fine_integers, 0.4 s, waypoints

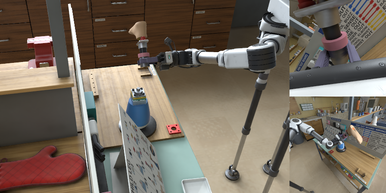R 820 -31 1091, 100 0 1, 1 -75 -66, 39. Base. Camera 1105 1155 1865, -20 -76 -62, -97 23 3
82031,-3101,109130,-17935,6776,-18048,3890,0,0,0

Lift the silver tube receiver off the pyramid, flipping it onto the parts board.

78262,-10435,109130,-13295,11199,-13362,2933,-40,-39,3
